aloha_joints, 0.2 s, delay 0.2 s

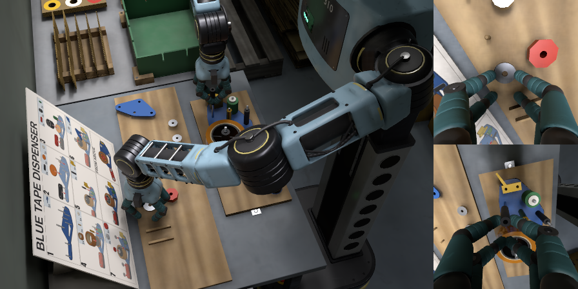R joints 86 47 -113 131 -110 73 98, 314 -132 123, -1 0 -100, -99 17 1, 8, tips 19 -13 130, 19 12 131, -19 6 129, -19 -5 129. L joints 75 14 -110 57 -90 62 -159, 538 100 23, -1 -1 -100, -91 42 0, 25, tips 19 19 132, 19 -22 131, -19 -21 131, -19 21 131. Torso joints 831. Base. Camera 525 728 1063, -15 -59 -79, -97 26 -1
[1.301, 0.240, -1.921, 0.996, -1.570, 1.081, -2.775, 0.22, 0.019, 0.019, 0.132, 0.019, -0.022, 0.131, -0.019, -0.021, 0.131, -0.019, 0.021, 0.131, 1.499, 0.817, -1.970, 2.292, -1.915, 1.273, 1.709, 0.07, 0.019, -0.013, 0.130, 0.019, 0.012, 0.131, -0.019, 0.006, 0.129, -0.019, -0.005, 0.129, 0.831, 0.000, 0.000, 0.000]

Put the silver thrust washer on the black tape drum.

[1.302, 0.240, -1.920, 0.996, -1.570, 1.083, -2.774, 0.22, 0.019, 0.018, 0.131, 0.019, -0.023, 0.131, -0.019, -0.013, 0.131, -0.019, 0.013, 0.131, 1.488, 0.812, -1.975, 2.282, -1.927, 1.265, 1.709, 0.00, 0.019, -0.002, 0.126, 0.019, -0.006, 0.123, -0.019, -0.007, 0.123, -0.019, 0.008, 0.123, 0.831, 0.000, 0.000, 0.000]
